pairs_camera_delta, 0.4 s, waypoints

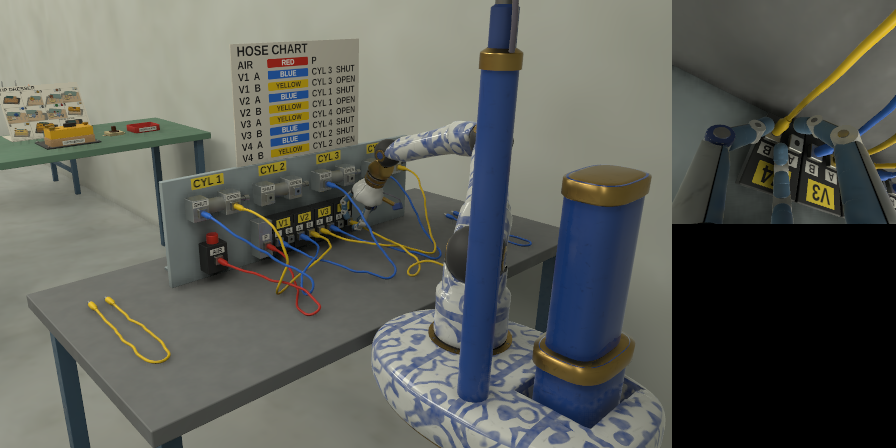R 55 -11 1766, -33 70 63, -75 21 -63, 29, tips 0 -22 146, 19 11 146, -23 8 146. Base. Camera 647, 0 -94 -33

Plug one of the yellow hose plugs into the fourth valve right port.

position x=-1 y=+7 z=+4 rotation rx=-0.9 ry=+0.5 rz=-0.9 grip=-6 thumb thumb_x=+0 thumb_y=+6 thumb_z=+0 index index_x=-4 index_y=-2 index_z=+0 middle middle_x=+0 middle_y=+5 middle_z=+0 | base forward=+0 left=+0 turn_left=+0.0
